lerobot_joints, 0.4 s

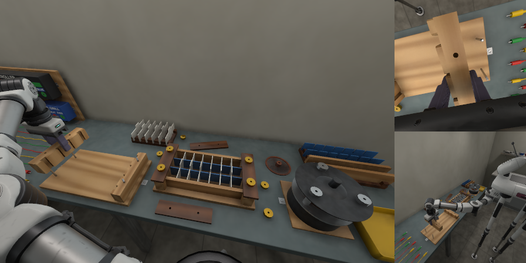R joints -86 102 86 46 85 101 39, 553 597 1010, 0 0 -100, 0 100 0, 36. Torso joints 606. Base. Camera 254 17 1409, 77 15 -63, 19 -98 0
{"j1.pos": -85.9, "j2.pos": 101.6, "j3.pos": 85.8, "j4.pos": 46.4, "j5.pos": 84.7, "j6.pos": 100.9, "j7.pos": 38.5, "grip.pos": 32, "t1.pos": 606.1, "forward.pos": 0.0, "left.pos": 0.0, "turn_left.pos": 0.0}

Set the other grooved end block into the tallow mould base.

{"j1.pos": -86.1, "j2.pos": 101.7, "j3.pos": 85.7, "j4.pos": 46.8, "j5.pos": 84.6, "j6.pos": 101.0, "j7.pos": 38.3, "grip.pos": 23, "t1.pos": 606.1, "forward.pos": -0.3, "left.pos": 61.6, "turn_left.pos": 0.1}
